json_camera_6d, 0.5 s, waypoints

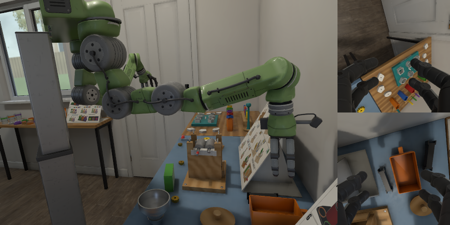R 329 144 601, 17 96 22, -47 28 -84, 86, tips 18 -51 147, 18 52 147, -18 51 147, -18 -51 147. L -118 -164 1469, 39 65 65, 40 -75 52, 51, tips 19 34 146, 18 -33 147, -18 -34 146, -18 34 146. Base. Camera 466, -8 -97 -21
{"right": {"position": [0.329, 0.144, 0.601], "rotation": [0.869, -0.037, -0.493, -0.465, 0.277, -0.841], "gripper": 0.086, "thumb": [0.018, -0.051, 0.147], "index": [0.018, 0.052, 0.147], "middle": [-0.018, 0.051, 0.147], "ring": [-0.018, -0.051, 0.147]}, "left": {"position": [-0.118, -0.164, 1.469], "rotation": [-0.829, -0.065, 0.555, 0.405, -0.754, 0.517], "gripper": 0.051, "thumb": [0.019, 0.034, 0.146], "index": [0.018, -0.033, 0.147], "middle": [-0.018, -0.034, 0.146], "ring": [-0.018, 0.034, 0.146]}, "base": [0.000, 0.000, 0.000]}

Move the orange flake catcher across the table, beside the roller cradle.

{"right": {"position": [0.342, 0.235, 0.589], "rotation": [0.957, -0.013, -0.290, -0.279, 0.230, -0.932], "gripper": 0.086, "thumb": [0.018, -0.050, 0.147], "index": [0.018, 0.052, 0.147], "middle": [-0.018, 0.052, 0.147], "ring": [-0.018, -0.052, 0.147]}, "left": {"position": [-0.117, -0.164, 1.468], "rotation": [-0.829, -0.064, 0.555, 0.405, -0.754, 0.518], "gripper": 0.052, "thumb": [0.019, 0.034, 0.146], "index": [0.018, -0.034, 0.147], "middle": [-0.018, -0.034, 0.146], "ring": [-0.018, 0.035, 0.146]}, "base": [0.000, 0.000, 0.000]}
